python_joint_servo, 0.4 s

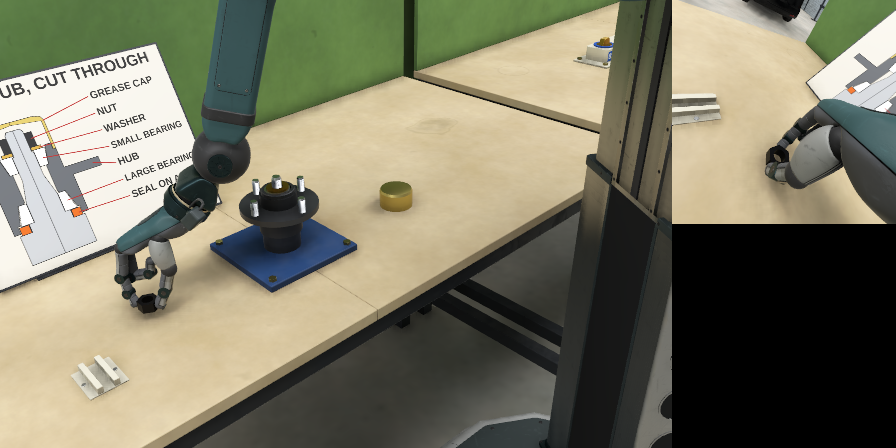R joints 4 94 70 -23 21, 654 -15 27, 8 21 -97, 94 -35 0, 10, tips 15 30 124, 16 67 126, 6 44 66. Torso joints 936. Base. Camera 496 824 599, -12 -86 -50, -99 16 -5
arm.servo_j([0.069, 1.643, 1.224, -0.404, 0.364])
arm.gripper.move(0.010)
arm.move_thumb(0.015, 0.030, 0.124)
arm.move_index(0.016, 0.067, 0.126)
arm.move_middle(0.006, 0.044, 0.066)
torso.move(0.936)
base.move(0.000, 0.000, 0.000)

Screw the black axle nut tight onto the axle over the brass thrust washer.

arm.servo_j([0.128, 1.441, 1.580, -0.560, 0.366])
arm.gripper.move(0.000)
arm.move_thumb(0.016, 0.043, 0.120)
arm.move_index(0.018, 0.054, 0.122)
arm.move_middle(0.006, 0.044, 0.064)
base.move(0.000, 0.000, 0.001)
